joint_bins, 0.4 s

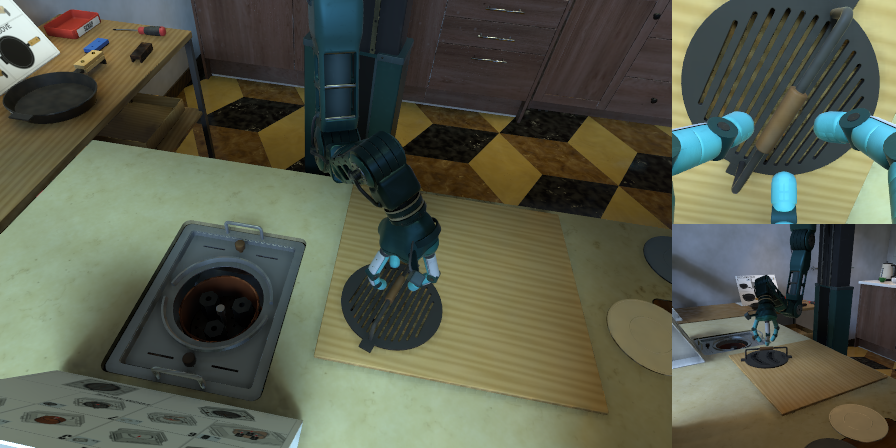R joints -32 8 123 28 -100 146, 351 229 859, 0 0 -100, -20 -98 0, 46, tips 0 -31 153, 27 16 152, -27 15 152. Torso joints 644. Base. Camera 813 238 1465, -65 -18 -73, -32 95 5

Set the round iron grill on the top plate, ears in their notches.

128 115 107 127 159 112 79 128 128 128 128 128 128 128 128 128 128 128 128 128
